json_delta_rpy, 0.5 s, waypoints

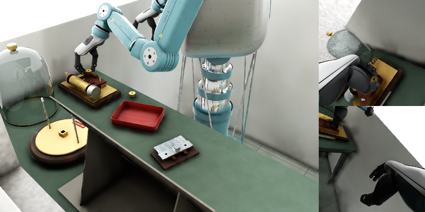R 323 -89 95, 0 0 -100, 100 0 0, 55, tips 15 12 124, 21 82 126, 4 82 125. L 469 194 70, 0 -1 -100, -70 -72 0, 15, tips 16 -31 124, 24 -60 125, 6 -62 125. Base. Camera -24 1139 617, 19 -80 -57, -98 -22 -1

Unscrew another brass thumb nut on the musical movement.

{"right": {"position": {"x": -0.4, "y": 0.2, "z": 0.1}, "grip": 0.58, "thumb": {"thumb_x": 0.1, "thumb_y": -0.7, "thumb_z": 0.2}, "index": {"index_x": 0.0, "index_y": 0.8, "index_z": 0.1}, "middle": {"middle_x": 0.0, "middle_y": 0.2, "middle_z": 0.0}}, "left": {"position": {"x": -0.7, "y": 1.2, "z": 9.5}, "rotation": {"roll": 0.1, "pitch": 0.2, "yaw": -9.5}, "grip": 0.23, "thumb": {"thumb_x": -0.5, "thumb_y": 2.6, "thumb_z": 0.5}, "index": {"index_x": 0.2, "index_y": -4.0, "index_z": 0.3}, "middle": {"middle_x": 0.1, "middle_y": -4.0, "middle_z": 0.2}}, "base": {"forward": -0.1, "left": 0.0, "turn_left": 0.0}}
